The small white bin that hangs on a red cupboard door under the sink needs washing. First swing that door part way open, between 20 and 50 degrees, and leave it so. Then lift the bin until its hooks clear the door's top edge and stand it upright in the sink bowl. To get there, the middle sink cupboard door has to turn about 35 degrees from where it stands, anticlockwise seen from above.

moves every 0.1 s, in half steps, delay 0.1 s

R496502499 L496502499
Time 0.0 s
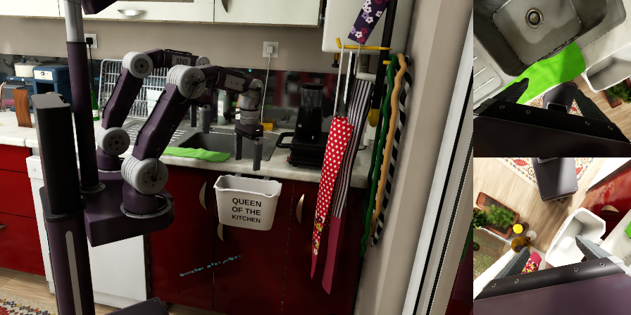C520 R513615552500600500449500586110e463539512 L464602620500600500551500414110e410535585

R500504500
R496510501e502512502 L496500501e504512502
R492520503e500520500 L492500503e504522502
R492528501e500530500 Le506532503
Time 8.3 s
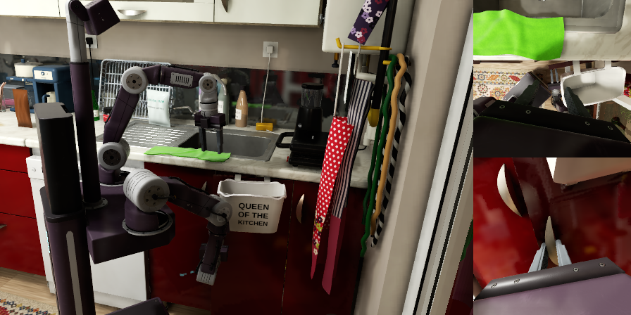C520 R489712590511500599599500489020e487650527 L481616585508599508590496457061e411548573

R501502442500484500500 L532532423501464492500
R503502442500484500500 L532530423501464492500
R508502440500484500500 L532530425501464492500
R510502441500484500500 L530530425501464492500
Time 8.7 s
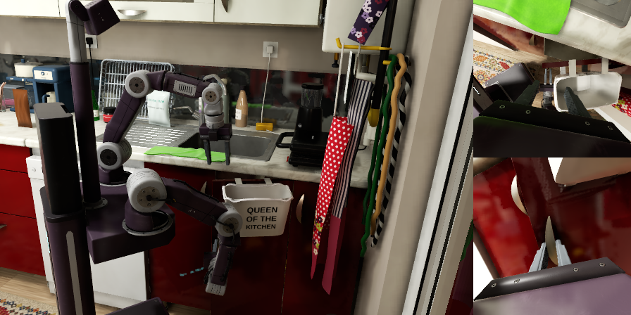C520 R490712575498500600600500502020e497650507 L489623566510599513599491486061e419551565

R511502443500486500500 L530532425501464492500
R513502447500486500500 L532532425503464492500
R512502455500490500500 L532530425503464492500
R508502467500494500500 L529528427501464492500
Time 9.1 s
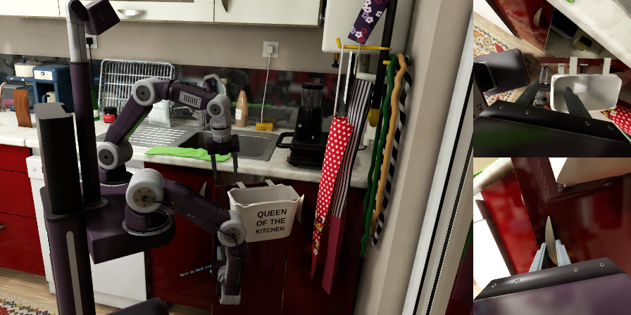C520 R494712563485500599599500515019e499649495 L496629550511598518598487513061e429559556

R502502482 L522524440501470494500
L516520458501480494500
R496502498 L507512479499490496500
hold
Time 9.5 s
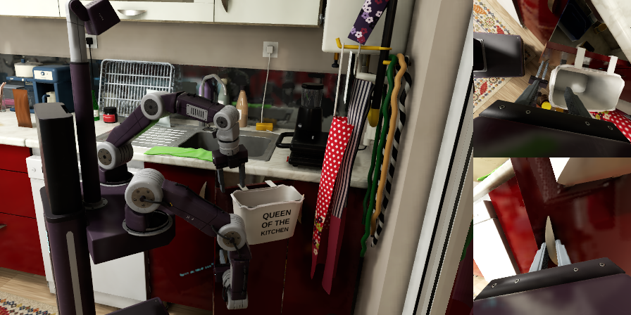C520 R495712560483500599599500517019e499650493 L501633539510597522594483531061e435565550

hold
hold
hold
L494502501
hold
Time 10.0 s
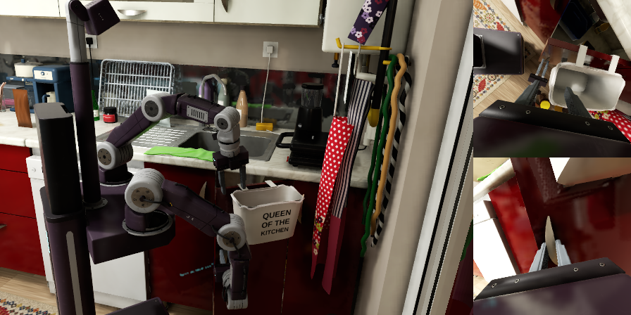C520 R495712560483500599599500517019e499650493 L502634538511597521593483532061e435566550

L494502501
hold
hold
R496502498500502500530 L497516506
L499534508
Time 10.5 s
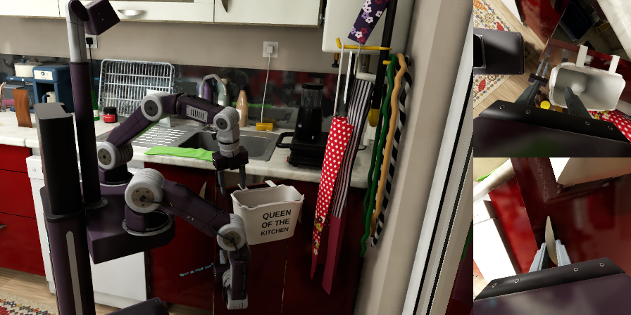C520 R495712560483500599599500517019e499650493 L501634538511597521593483532061e435565550

L502550512
R499502496 L504558513
R502502482 L504554513
R505502462 L503546510
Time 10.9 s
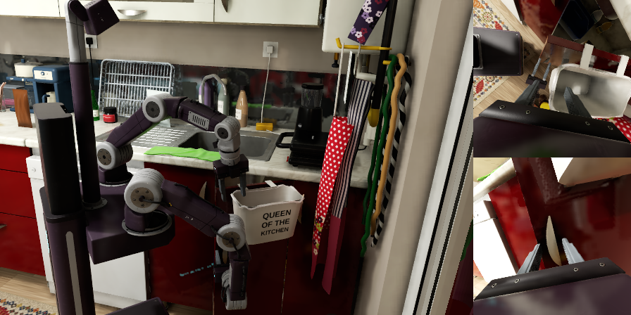C520 R495712560484500599599500516049e499650492 L502643540511597521593483532061e436567550

R502502436500504498500 L501540508
R499500417500510498500 L501538508
R493500410500514500500 L501538510
R489502414500514500500 L501538510
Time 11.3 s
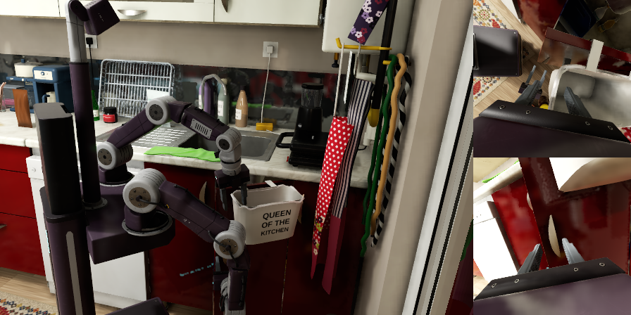C520 R495712544489500599599500511049e497649475 L504653542511597521593483532061e439570550

R487502430500512500500 L501532508
R490502448500508500500 L499524506
R493502473 L499512504
R497502492
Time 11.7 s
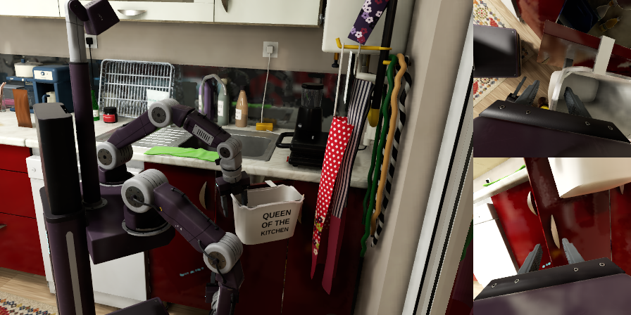C520 R493712531498500600600500502049e493650463 L504659543511597521593483532061e441571551

hold
R500502500500500500500
hold
hold
hold
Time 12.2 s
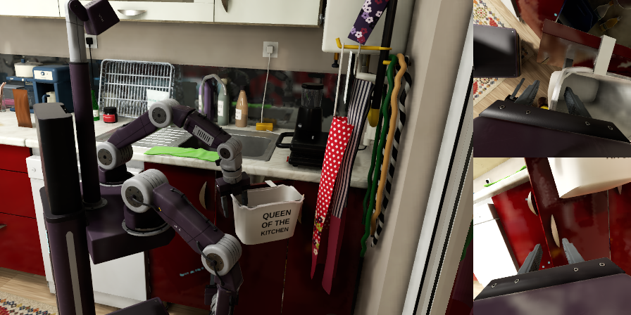C520 R493712530498500600600500502049e493650463 L504659543511597521593483532061e441571551

R498502502
hold
R498502500
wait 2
L496502501500500500460
L496502501500500500460
L496502499500500500460
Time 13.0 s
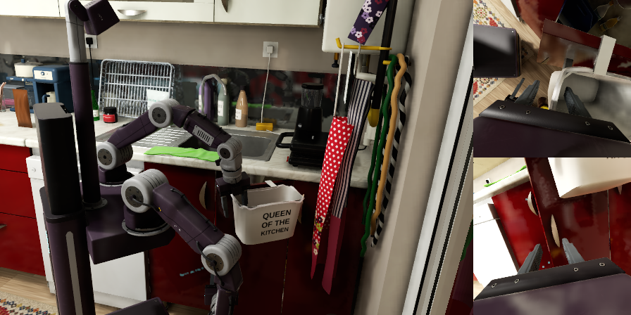C520 R493712530498500600600500502049e493650463 L504659543511597521593483532061e441571551

L498502500500500500460
hold
hold
hold
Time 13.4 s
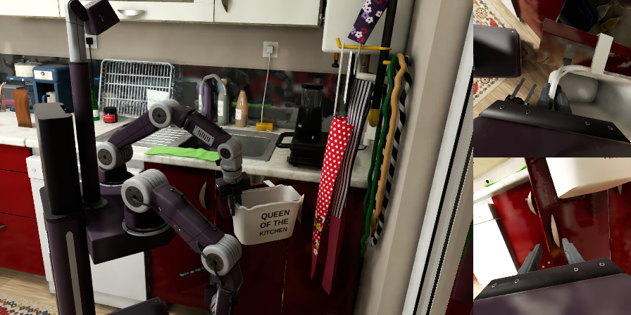C520 R493712530498500600600500502049e493650463 L504659543510597521593483532012e441571551

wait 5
L496492501
L496474501
L498448502
L498426502
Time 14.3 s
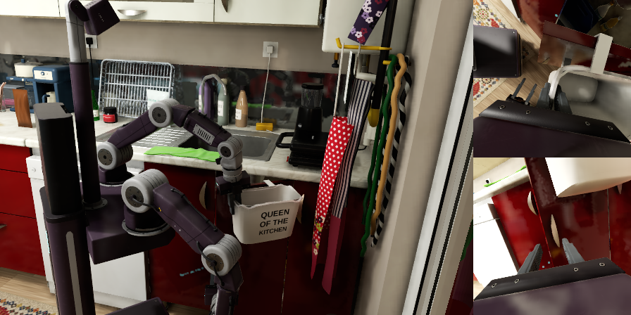C520 R493712530498500600600500502049e493650463 L504657543510597520593484532012e440571551

L498426502
L498440502
L498462502
hold
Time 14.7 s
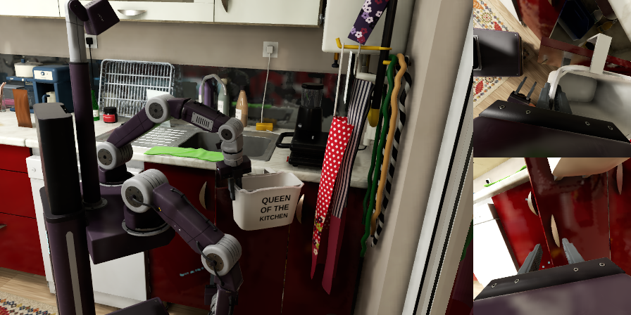C520 R493712530498500600600500502049e493650463 L504642543510597520593484532012e438567552

hold
hold
hold
L488480496502500496500
L477456491502502496500
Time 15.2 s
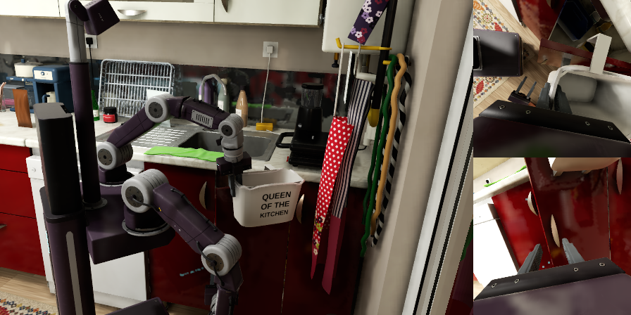C520 R493712530498500600600500502049e493650463 L504640543510597521593484532012e437567552

L466428486501506496500
L458412483500508498500
L453404490500510498500
L449404502500510498500
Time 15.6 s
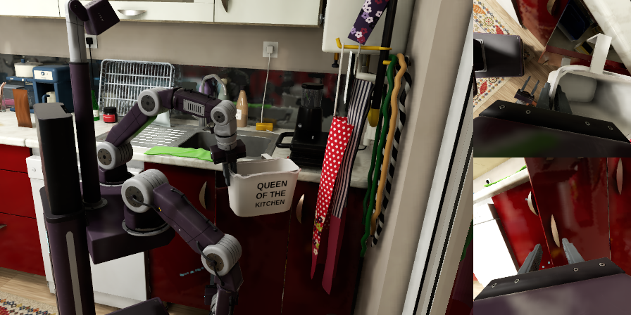C520 R493712530498500600600500502049e493650463 L498627541512597521594482529012e431561552

L446414527500512498500
L447426554500514498500
L448442576500516498500
L452456591502516498500
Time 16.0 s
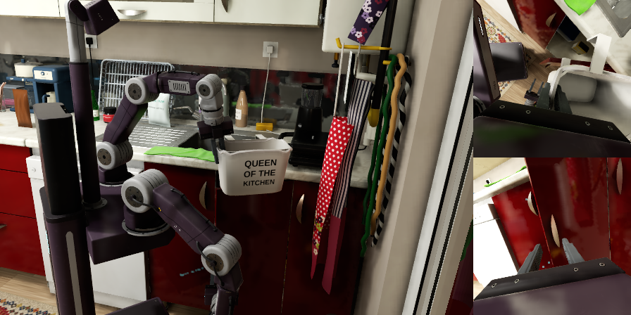C520 R493712530498500600600500502049e493650463 L487606547515597518597482518012e415550560

L455466597502514498500
L457472599502512498500
L461476602502512498500
L464480604504512499500
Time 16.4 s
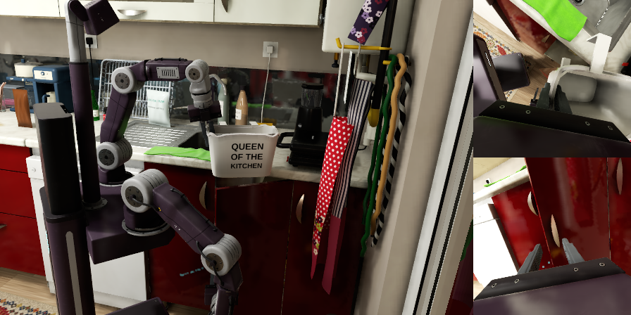C520 R493712530498500600600500502049e493650463 L478599568517597516598481507012e402545569

L468486607504512499500
L470490607502510498500
L474494610502508496500
L476500610504508497500
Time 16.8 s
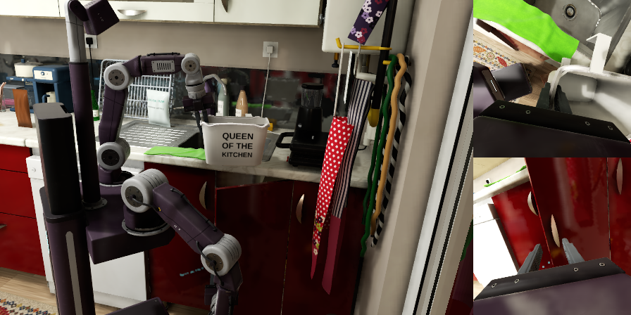C520 R493712530498500600600500502049e493650463 L472596587519597514598481499012e397544572

L478502610504508499500
L480502612502508498500
L480502612502506498500
L478502612504506499500
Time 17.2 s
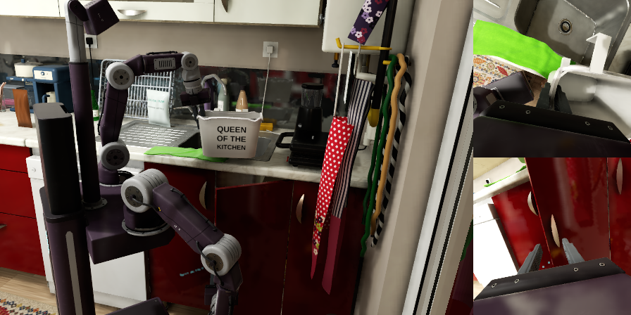C520 R493712530498500600600500502049e493650463 L468596613520597512598480492012e399545577

L478502610504508499500
L480502610502508498500
L480504612502506498500
L480504612502506498500
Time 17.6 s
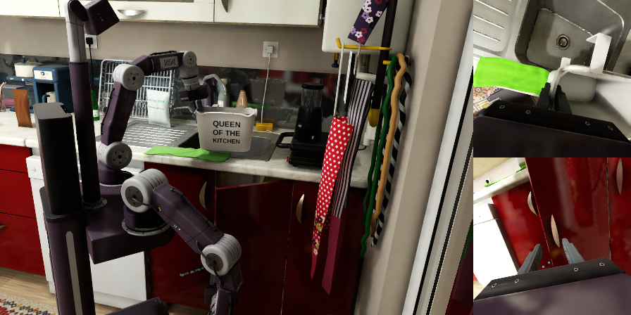C520 R493712530498500600600500502049e493650463 L464596633521597511597481486012e403547585

L480504610502508496500
L478510610502508496500
L479532600502506498500
L483558583502504498500
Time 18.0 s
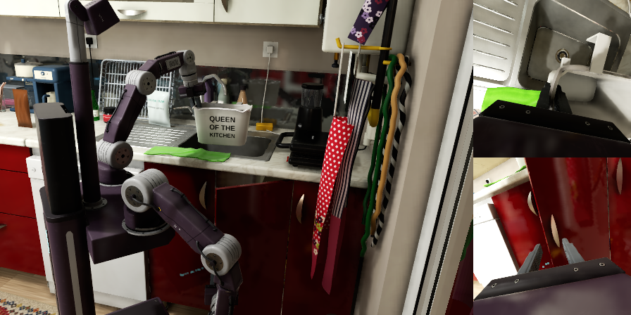C520 R493712530498500600600500502049e493650463 L460597656522597510596480480012e410554601

L490584549
L493600519
L496608503
L496610499500502498500
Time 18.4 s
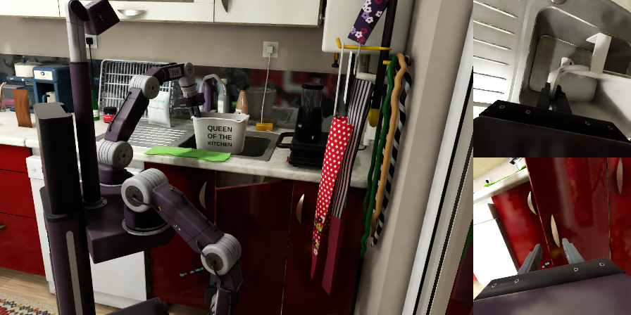C520 R493712530498500600600500502049e493650463 L459616668522597511596481478012e410557607

L498612500
L498610500
L496592498
L496570498
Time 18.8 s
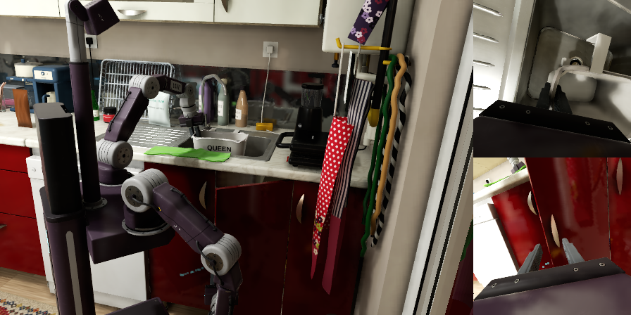C520 R493712530498500600600500502049e493650463 L459637669522597511596481478012e410559608

L496546498
L498530500
L498514500
hold
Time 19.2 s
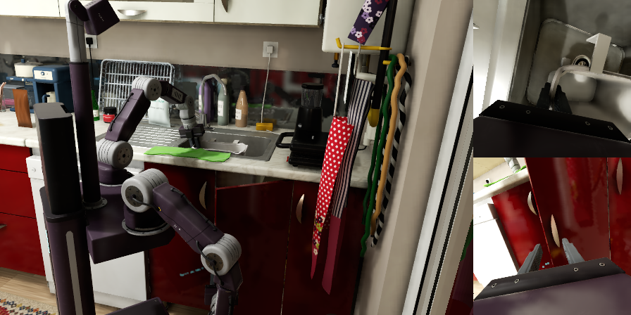C520 R493712530498500600600500502049e493650463 L459648668522597511596481478012e412561610

hold
hold
hold
L500502500
hold
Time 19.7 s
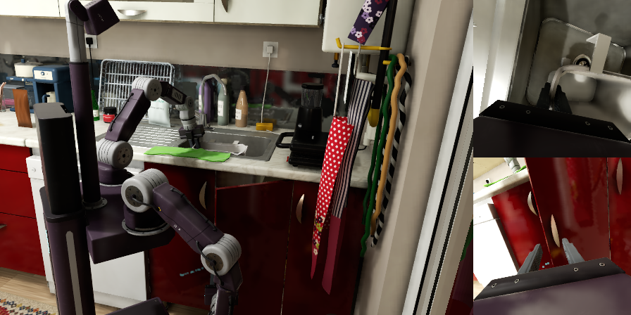C520 R493712530498500600600500502049e493650463 L459648668522597511595481478012e412561610

hold
hold
L498504500498500498540
L498504500498500498540
L498504500500500498540
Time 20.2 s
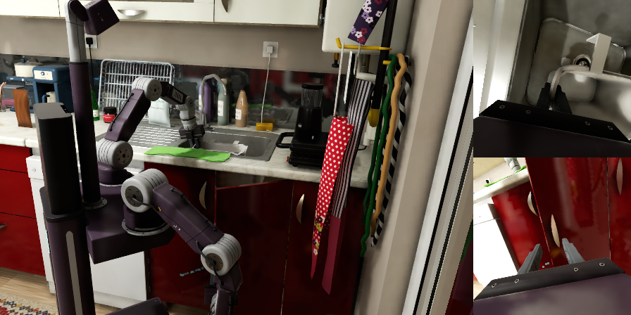C520 R493712530498500600600500502049e493650463 L459648668522597510596481478021e412561611

L498502500500500498519
hold
hold
hold
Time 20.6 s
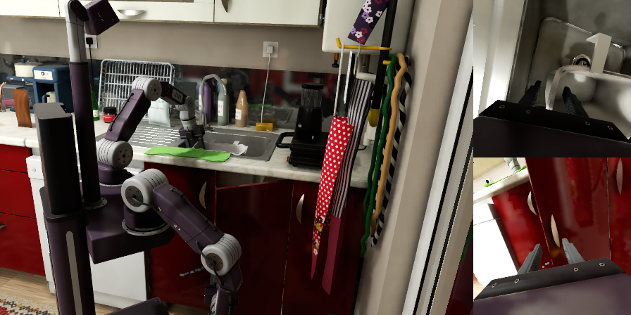C520 R493712530498500600600500502049e493650463 L459648668523597511595480478055e412561610

hold
L496492499
L490474499
L485452494
L479430491
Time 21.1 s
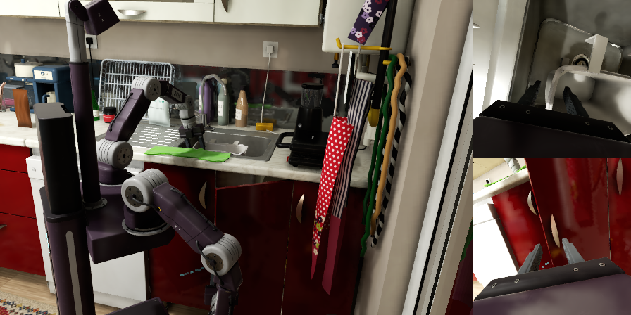C520 R493712530498500600600500502049e493650463 L458646668523597511595480478055e411560609

L476418485
L474416481
L473418472
L472420466
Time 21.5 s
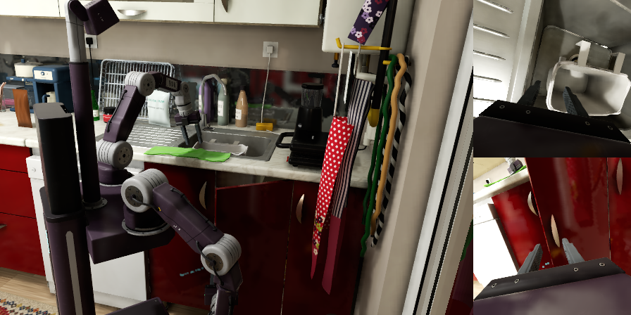C520 R493712530498500600600500502049e493650463 L454629665523597511595480478055e406554603

L474432464
L478450471
L484470482
hold
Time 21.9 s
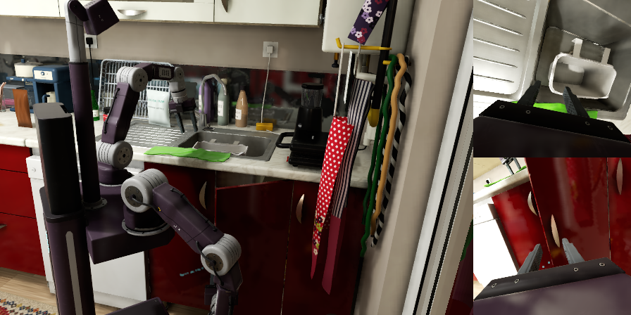C520 R493712530498500600600500502049e493650463 L449614658523597511595480478055e401549595

hold
L498504500
hold
hold
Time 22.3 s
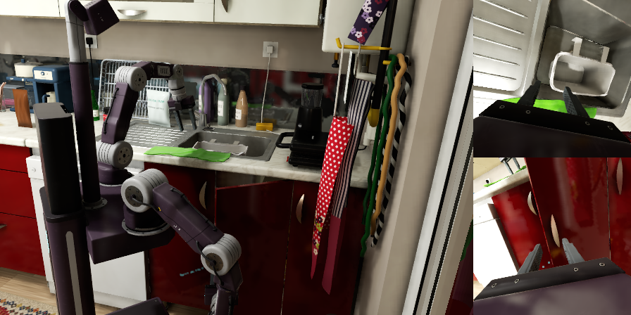C520 R493712530498500600600500502049e493650463 L449612657523597511595480478055e401549595

hold
hold
hold
hold
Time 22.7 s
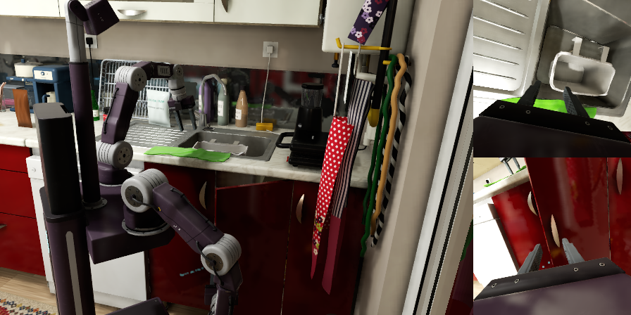C520 R493712530498500600600500502049e493650463 L449612657523597510595480478055e401549595

hold
hold
hold
hold
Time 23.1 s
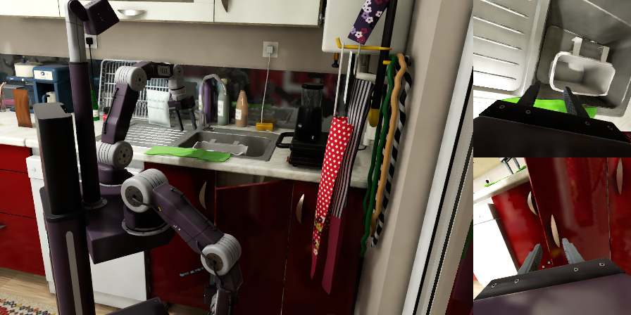C520 R493712530498500600600500502049e493650463 L449612657523597510595480478055e401549595

done
